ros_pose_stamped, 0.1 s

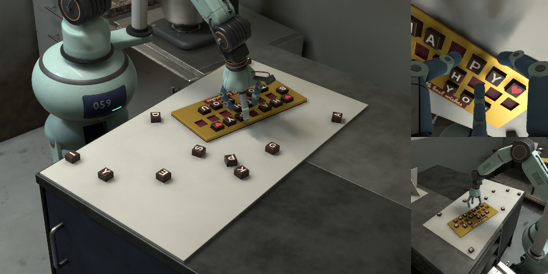R 490 245 990, -3 24 -97, 5 -97 -24, 57, tips 0 -36 147, 31 18 147, -32 18 147. Base. Camera 1744 -713 1962, -69 46 -56, 54 84 3
pose: {position: {x: 0.4901, y: 0.2448, z: 0.9899}, orientation: {x: -0.992, y: -0.029, z: 0.012, w: 0.122}}
gripper: {position: 0.0570}
thumb: {thumb_x: 0.0000, thumb_y: -0.0364, thumb_z: 0.1469}
index: {index_x: 0.0315, index_y: 0.0182, index_z: 0.1468}
middle: {middle_x: -0.0318, middle_y: 0.0185, middle_z: 0.1470}
base: {forward: 0.0000, left: 0.0000, turn_left: 0.000}

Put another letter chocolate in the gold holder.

pose: {position: {x: 0.5244, y: 0.2096, z: 0.9997}, orientation: {x: -0.995, y: -0.051, z: 0.007, w: 0.089}}
gripper: {position: 0.0576}
thumb: {thumb_x: 0.0000, thumb_y: -0.0366, thumb_z: 0.1469}
index: {index_x: 0.0325, index_y: 0.0189, index_z: 0.1472}
middle: {middle_x: -0.0322, middle_y: 0.0188, middle_z: 0.1469}
base: {forward: 0.0000, left: -0.0001, turn_left: 0.000}
